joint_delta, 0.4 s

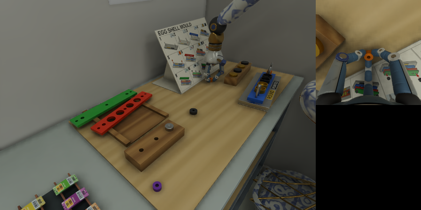R joints -12 51 -10 83 10 47 -27, 599 54 25, 0 0 -100, 90 44 0, 17, tips 0 -16 146, 15 9 146, -15 8 146. Torso joints 550. Base. Camera 203 824 425, 60 -58 -55, -72 -70 -5

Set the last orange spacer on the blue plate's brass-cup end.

R486444500561492494499485t500508497i490495495m510495495 B500500500
